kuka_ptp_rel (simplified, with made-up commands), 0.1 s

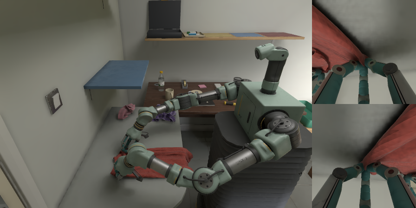R joints 74 3 -71 48 -141 67 116, 747 24 811, 51 29 -81, -8 95 29, 2, tips 0 -6 147, 8 8 147, -6 7 148. L joints 64 24 -48 60 -145 79 90, 747 191 810, 51 -29 -81, 8 95 -29, 0, tips 0 9 148, 3 -7 146, -6 -4 148. Torso joints 270. Base. Camera 510 809 1543, 6 -88 -48, -100 -6 -2

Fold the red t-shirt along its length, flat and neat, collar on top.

R: PTP_REL {A1 0.00, A2 -0.02, A3 -0.02, A4 -0.07, A5 0.05, A6 -0.05, A7 -0.03}
R: GRIP(31.4)
L: GRIP(34.0)
